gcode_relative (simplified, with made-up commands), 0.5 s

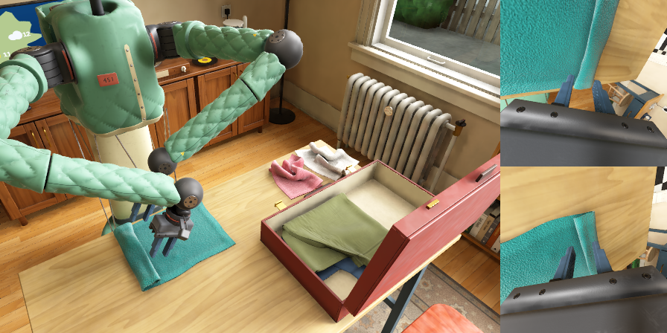R 718 -141 76, 0 -52 -85, -1 -85 52, 32. L 552 -139 75, 0 -51 -86, 0 -86 51, 34. Base. Camera 1415 -302 939, -64 44 -63, 56 83 1

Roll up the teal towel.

T1 G91 G1 X0.3 Y-12.5 Z5.4 A16.1 B-0.1 C0.0 S35.8
T2 G91 G1 X1.0 Y-12.9 Z6.3 A15.6 B-0.2 C0.0 S37.1
